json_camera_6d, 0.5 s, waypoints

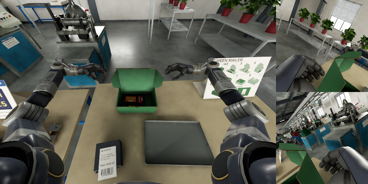R 210 -109 592, -80 60 3, -54 -75 37, 50, tips 15 15 124, 21 79 125, 4 80 125, -13 80 122, -27 82 109. L -234 -103 581, 81 59 2, -54 75 -38, 49, tips 15 -15 125, 21 -79 125, 4 -79 125, -13 -79 121, -27 -82 109. Base. Head 0 50. Camera 1378, 0 -64 -77
{"right": {"position": [0.210, -0.109, 0.592], "rotation": [-0.243, -0.278, -0.929, -0.545, -0.754, 0.368], "gripper": 0.050, "thumb": [0.015, 0.015, 0.124], "index": [0.021, 0.079, 0.125], "middle": [0.004, 0.080, 0.125], "ring": [-0.013, 0.080, 0.122], "little": [-0.027, 0.082, 0.109]}, "left": {"position": [-0.234, -0.103, 0.581], "rotation": [0.235, -0.294, -0.927, -0.540, 0.753, -0.375], "gripper": 0.049, "thumb": [0.015, -0.015, 0.125], "index": [0.021, -0.079, 0.125], "middle": [0.004, -0.079, 0.125], "ring": [-0.013, -0.079, 0.121], "little": [-0.027, -0.082, 0.109]}, "base": [0.000, 0.000, 0.000], "head": [0.001, 0.872]}

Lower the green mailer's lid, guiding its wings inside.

{"right": {"position": [0.171, -0.131, 0.604], "rotation": [-0.006, -0.640, -0.768, -0.503, -0.662, 0.556], "gripper": 0.050, "thumb": [0.015, 0.014, 0.124], "index": [0.021, 0.079, 0.125], "middle": [0.004, 0.079, 0.125], "ring": [-0.013, 0.080, 0.122], "little": [-0.027, 0.081, 0.109]}, "left": {"position": [-0.188, -0.130, 0.603], "rotation": [0.012, -0.638, -0.770, -0.494, 0.666, -0.560], "gripper": 0.049, "thumb": [0.015, -0.015, 0.125], "index": [0.021, -0.079, 0.125], "middle": [0.004, -0.079, 0.125], "ring": [-0.013, -0.080, 0.122], "little": [-0.027, -0.081, 0.109]}, "base": [0.000, 0.000, 0.000], "head": [0.002, 0.871]}
